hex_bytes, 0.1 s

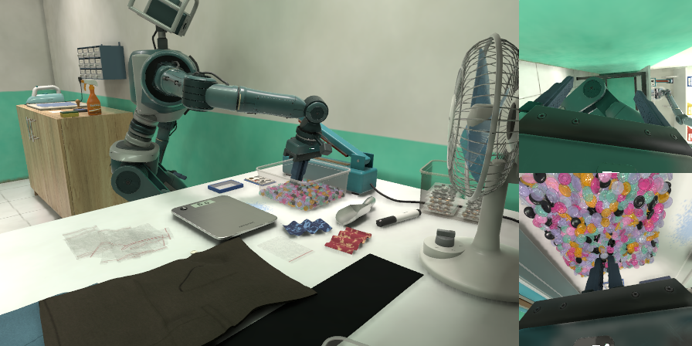R 103 312 1031, -20 96 17, -74 -3 -67, 10. L -380 591 1833, 90 18 -40, 0 -91 -41, 110. Base. Camera 1103, 0 27 96, 100 1 0

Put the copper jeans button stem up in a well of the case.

81C7FF7FA800800800FFF800800800800800800000800800800
